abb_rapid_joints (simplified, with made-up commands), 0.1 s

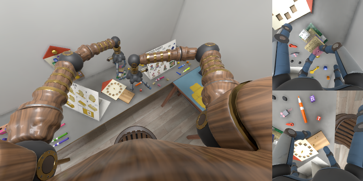R joints 38 80 -105 117 73 -81 -68, 554 -80 158, 0 0 -100, -87 50 0, 71, tips 0 -45 179, 146 0 158, 0 45 179, -146 0 157. L joints 8 79 -101 48 89 -74 -67, 849 29 114, 0 0 -100, 32 95 0, 24, tips 0 21 177, 116 0 177, 0 -23 177, -116 0 177. Torso joints 390. Base. Camera 102 -13 857, 48 -9 -87, -18 -98 0
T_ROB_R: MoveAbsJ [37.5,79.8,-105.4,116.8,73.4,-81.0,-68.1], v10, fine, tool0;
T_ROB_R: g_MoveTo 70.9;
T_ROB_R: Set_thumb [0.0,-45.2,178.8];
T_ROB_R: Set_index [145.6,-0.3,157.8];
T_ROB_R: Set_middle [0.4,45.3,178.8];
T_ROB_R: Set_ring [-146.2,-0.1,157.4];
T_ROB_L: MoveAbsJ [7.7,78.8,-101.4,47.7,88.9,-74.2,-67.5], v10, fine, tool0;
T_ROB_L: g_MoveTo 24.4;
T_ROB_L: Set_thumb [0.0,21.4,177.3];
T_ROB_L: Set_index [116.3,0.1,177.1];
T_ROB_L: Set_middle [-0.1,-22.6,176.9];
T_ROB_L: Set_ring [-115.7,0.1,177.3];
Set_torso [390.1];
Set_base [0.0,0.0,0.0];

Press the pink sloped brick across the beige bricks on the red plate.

T_ROB_R: MoveAbsJ [37.5,79.8,-105.3,116.7,73.5,-81.0,-68.2], v10, fine, tool0;
T_ROB_R: Set_thumb [0.0,-45.1,178.8];
T_ROB_R: Set_index [145.2,-0.3,158.7];
T_ROB_R: Set_middle [0.4,44.7,179.0];
T_ROB_R: Set_ring [-145.9,-0.1,157.6];
T_ROB_L: MoveAbsJ [7.4,78.6,-101.4,47.1,88.9,-74.1,-67.8], v40, fine, tool0;
T_ROB_L: g_MoveTo 9.5;
T_ROB_L: Set_thumb [0.0,-4.1,161.1];
T_ROB_L: Set_index [116.1,0.1,177.1];
T_ROB_L: Set_middle [-0.2,13.4,152.9];
T_ROB_L: Set_ring [-116.3,0.1,176.8];
Set_base [0.0,-0.1,0.0];
